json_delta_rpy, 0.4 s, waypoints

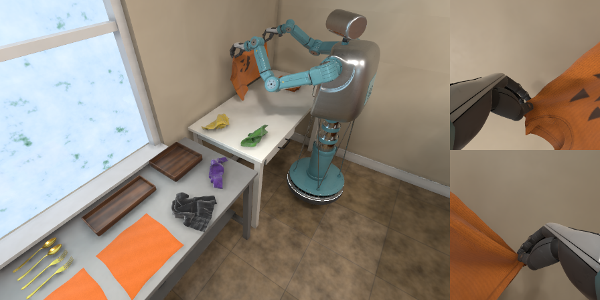R 695 -206 1199, 47 0 -88, 88 0 47, 0, tips 16 45 122, 21 55 126, 4 55 125. L 694 211 1199, 47 0 -88, -88 0 -47, 0, tips 19 -45 121, 22 -60 126, 4 -54 124. Base. Camera -271 1543 1759, 48 -59 -65, -79 -61 -4

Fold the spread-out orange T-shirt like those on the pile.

{"right": {"position": {"x": 1.3, "y": 0.1, "z": 3.0}, "rotation": {"roll": -0.1, "pitch": -0.4, "yaw": 0.0}, "thumb": {"thumb_x": 4.8, "thumb_y": 32.2, "thumb_z": -19.3}, "index": {"index_x": -1.9, "index_y": -25.7, "index_z": -13.5}, "middle": {"middle_x": 0.6, "middle_y": -12.8, "middle_z": -6.7}}, "left": {"position": {"x": 1.2, "y": 0.3, "z": 3.9}, "rotation": {"roll": 0.0, "pitch": -0.4, "yaw": 0.0}, "thumb": {"thumb_x": 2.0, "thumb_y": -29.2, "thumb_z": -17.2}, "index": {"index_x": -3.2, "index_y": 27.4, "index_z": -13.3}, "middle": {"middle_x": 0.8, "middle_y": 9.3, "middle_z": -5.2}}}
